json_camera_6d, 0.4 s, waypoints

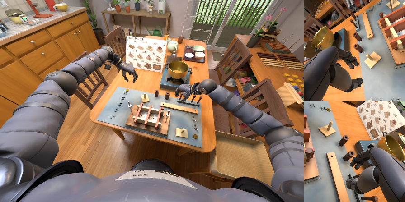R 189 -22 678, -3 58 81, -50 -71 49, 34, tips 15 23 124, 24 71 125, 6 71 125, -10 40 65, -22 39 58. L -153 -151 731, 0 60 80, -100 0 -1, 30, tips 15 -24 124, 24 -69 126, 7 -69 125, -10 -40 66, -22 -39 59. Base. Camera 700, 0 -59 -81
{"right": {"position": [0.189, -0.022, 0.678], "rotation": [-0.867, 0.390, -0.311, -0.498, -0.713, 0.494], "gripper": 0.034, "thumb": [0.015, 0.023, 0.124], "index": [0.024, 0.071, 0.125], "middle": [0.006, 0.071, 0.125], "ring": [-0.010, 0.040, 0.065], "little": [-0.022, 0.039, 0.058]}, "left": {"position": [-0.153, -0.151, 0.731], "rotation": [0.006, 0.803, -0.596, -1.000, 0.002, -0.008], "gripper": 0.030, "thumb": [0.015, -0.024, 0.124], "index": [0.024, -0.069, 0.126], "middle": [0.007, -0.069, 0.125], "ring": [-0.010, -0.040, 0.066], "little": [-0.022, -0.039, 0.059]}, "base": [0.000, 0.000, 0.000]}

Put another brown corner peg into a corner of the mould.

{"right": {"position": [0.318, -0.058, 0.730], "rotation": [-0.867, 0.400, -0.299, -0.499, -0.699, 0.512], "gripper": 0.034, "thumb": [0.015, 0.022, 0.124], "index": [0.024, 0.072, 0.125], "middle": [0.007, 0.072, 0.125], "ring": [-0.010, 0.040, 0.065], "little": [-0.022, 0.039, 0.059]}, "left": {"position": [-0.153, -0.151, 0.731], "rotation": [0.006, 0.803, -0.596, -1.000, 0.002, -0.008], "gripper": 0.030, "thumb": [0.015, -0.024, 0.124], "index": [0.024, -0.070, 0.126], "middle": [0.007, -0.069, 0.125], "ring": [-0.010, -0.040, 0.066], "little": [-0.021, -0.039, 0.059]}, "base": [0.000, 0.000, 0.000]}
